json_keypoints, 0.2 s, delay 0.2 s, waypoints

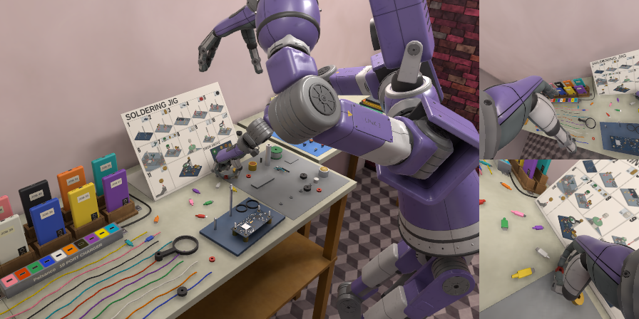R 548 -242 1, 2 0 -100, 100 1 2, 4, tips 18 33 106, 20 59 108, 6 45 63, -10 42 56. L 465 111 541, 0 0 -100, -100 0 0, 96, tips 15 12 123, 21 -106 124, 4 -106 125, -13 -107 122. Base. Camera 281 1041 877, 14 -84 -52, -98 -19 3
{"right": {"points": [545.9, -241.7, 121.1, 536.1, -242.1, 0.9, 559.8, -241.8, 1.3], "thumb": [18.2, 33.2, 106.0], "index": [19.8, 59.3, 108.2], "middle": [6.5, 44.5, 62.9], "ring": [-10.2, 42.2, 56.2]}, "left": {"points": [464.4, 111.1, 660.9, 406.5, 110.8, 540.9, 522.5, 110.6, 541.0], "thumb": [15.1, 12.0, 123.1], "index": [21.1, -105.7, 124.2], "middle": [4.0, -106.2, 125.3], "ring": [-12.5, -106.9, 121.5]}, "base": [0.0, 0.0, 0.000]}

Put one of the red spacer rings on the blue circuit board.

{"right": {"points": [501.6, -221.1, 148.5, 493.6, -221.4, 28.4, 513.6, -221.2, 28.7], "thumb": [18.2, 42.1, 101.5], "index": [20.6, 48.7, 102.3], "middle": [6.5, 44.6, 62.8], "ring": [-10.2, 42.2, 56.1]}, "left": {"points": [464.7, 110.7, 660.9, 406.7, 110.6, 540.9, 522.7, 110.5, 540.9]}, "base": [-0.5, 0.3, 0.000]}
